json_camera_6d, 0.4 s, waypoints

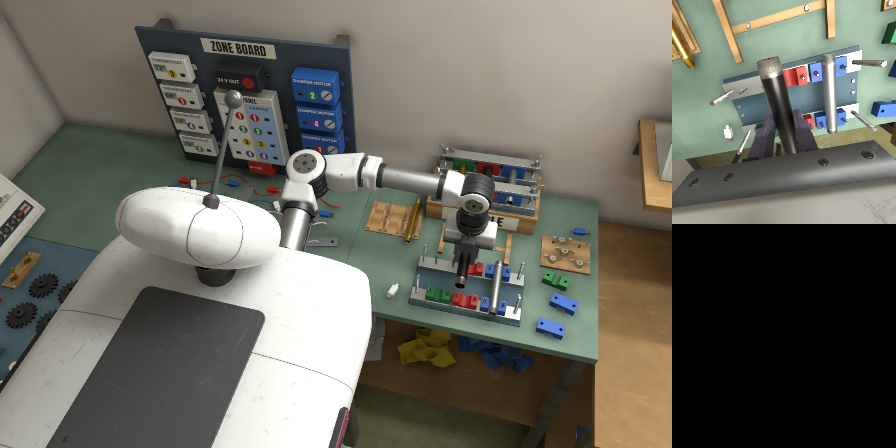R 306 80 1295, 7 63 77, 96 18 -24, 26. Base. Camera 2034, -8 -64 -76
{"arm": {"position": [0.306, 0.080, 1.295], "rotation": [0.287, -0.752, 0.593, 0.955, 0.178, -0.237], "gripper": 0.026}, "base": [0.000, 0.000, 0.000]}

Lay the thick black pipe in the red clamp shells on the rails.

{"arm": {"position": [0.322, 0.109, 1.304], "rotation": [0.287, -0.753, 0.592, 0.955, 0.174, -0.241], "gripper": 0.000}, "base": [0.000, 0.000, 0.000]}
